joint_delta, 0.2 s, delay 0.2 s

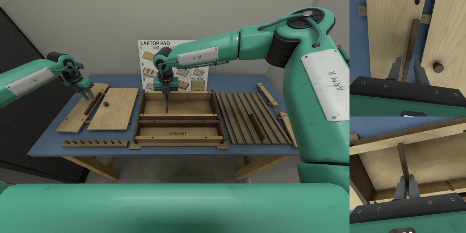R joints 108 9 -112 88 -71 72 72, 581 41 78, 0 0 -100, 0 -100 0, 7. L joints 85 64 -86 86 -92 89 19, 620 480 49, 0 0 -100, -7 -100 0, 29. Torso joints 586. Base. Head 0 52. Camera 131 2 505, 62 0 -79, 0 -100 0

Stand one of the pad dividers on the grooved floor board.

R492499495501492492503493 B500500500
